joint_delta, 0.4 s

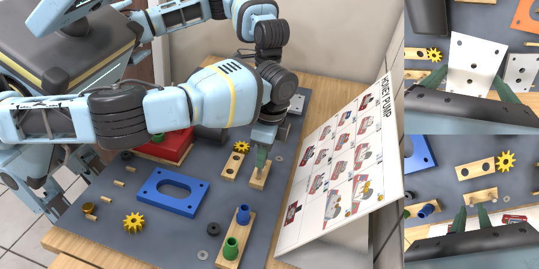R joints 132 -1 -104 54 -70 87 -128, 598 10 93, 0 0 -100, -1 100 0, 25. L joints 137 41 -102 94 104 -89 42, 540 225 107, 1 0 -100, 17 99 0, 103. Torso joints 396. Base. Camera 685 -585 626, -30 73 -62, 92 39 1

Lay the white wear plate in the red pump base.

R500501500501500500500500 L536519560627545450371496 B500500500
